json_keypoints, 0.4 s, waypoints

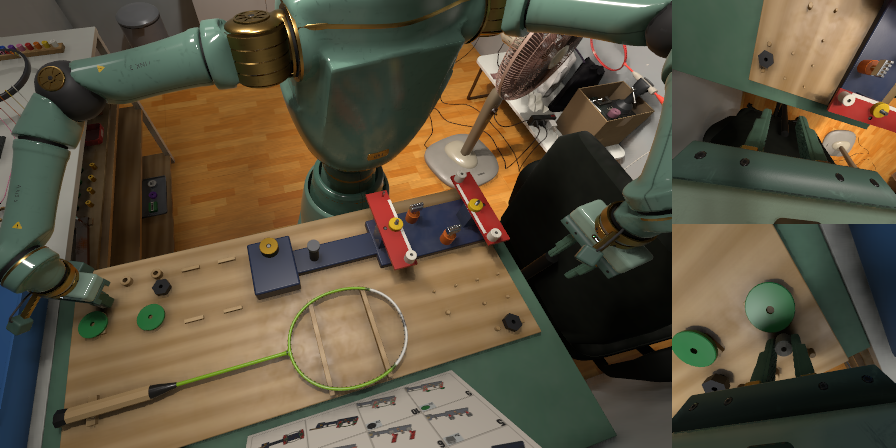R 268 -703 28, 0 0 -100, -47 -88 0, 21. L 576 168 193, 0 1 -100, -100 1 0, 35. Base. Camera 631 -325 733, -45 21 -87, 37 93 3
{"right": {"points": [268.5, -702.5, 148.3, 277.7, -684.4, 28.3, 258.5, -720.7, 28.4]}, "left": {"points": [576.0, 166.7, 312.6, 548.2, 168.2, 192.7, 603.5, 167.8, 192.6]}, "base": [0.0, 0.0, 0.000]}

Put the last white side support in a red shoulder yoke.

{"right": {"points": [296.5, -660.2, 188.3, 299.6, -650.4, 68.3, 291.9, -669.1, 68.3]}, "left": {"points": [576.9, 166.0, 311.8, 549.1, 167.5, 191.9, 604.4, 167.1, 191.8]}, "base": [0.0, -0.1, 0.000]}
